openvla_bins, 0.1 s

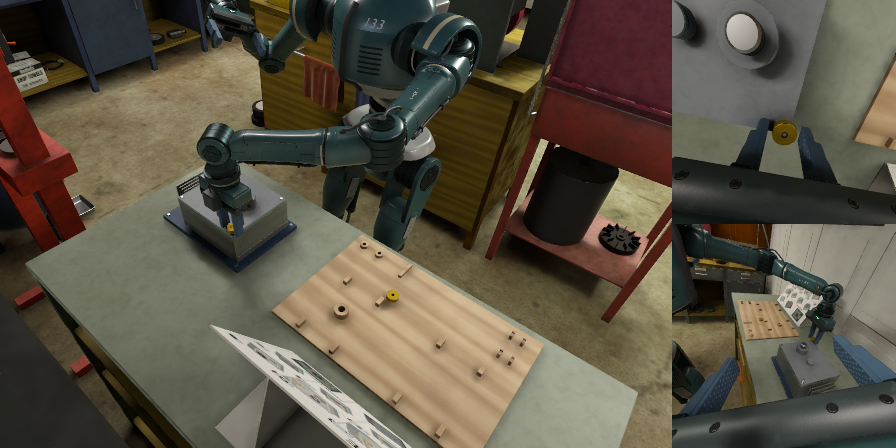R -236 -444 1121, 40 79 -45, -76 2 -65, 110. L -225 4 976, -3 73 68, 77 46 -45, 35. Base. Camera 800, 3 -73 -69

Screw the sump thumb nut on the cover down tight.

128 128 128 128 128 128 255 128 128 128 129 98 100 82 128 128 128
